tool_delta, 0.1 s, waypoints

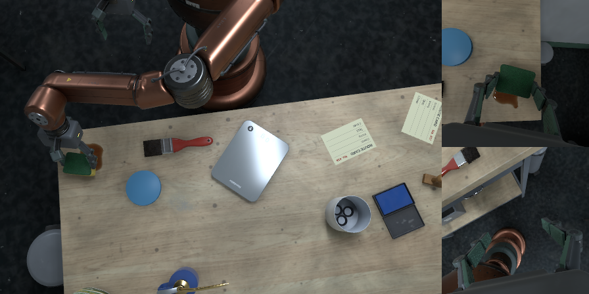R -297 1040 536, -3 96 -27, -99 0 10, 126. L -443 1101 163, -3 93 -37, -99 0 10, 80. Camera 1159, -1 98 18, 100 1 0

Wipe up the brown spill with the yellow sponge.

R501500500 L494500516500501499499
